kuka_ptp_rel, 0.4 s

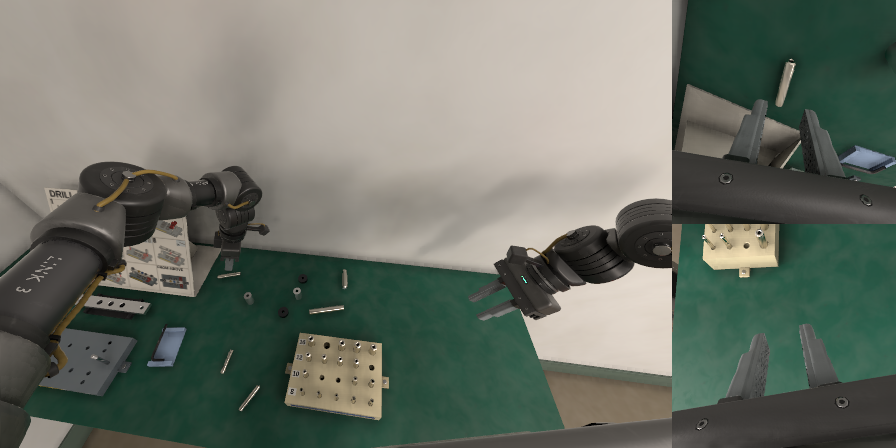R joints 102 80 -120 127 -48 15 -133, 350 -330 210, 0 58 -82, 100 0 0, 30. L joints 84 9 -124 55 -74 4 55, 605 280 80, -4 34 -94, -99 -11 0, 32. Torso joints 851. Base. Camera 130 -7 726, 68 -5 -73, -8 -100 0

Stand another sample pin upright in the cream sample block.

L: PTP_REL {A1 -4.90, A2 -0.35, A3 -1.77, A4 -5.97, A5 4.45, A6 -0.67, A7 -3.02}
L: GRIP(23.7)
